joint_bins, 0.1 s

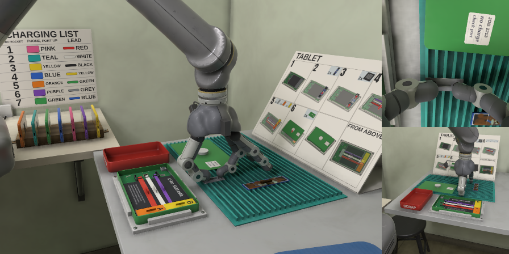R joints 10 36 -29 100 9 57 -56, 542 -297 816, 3 0 -100, 99 -16 3, 16, tips 0 -21 158, 30 124 157, 0 19 160, -30 125 157. Torso joints 638. Camera 146 -830 1152, 51 81 -31, 85 -53 0

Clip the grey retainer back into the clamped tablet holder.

128 128 128 128 128 128 128 26 128 130 128 128 128 128 128 127 128 128 128 128 128
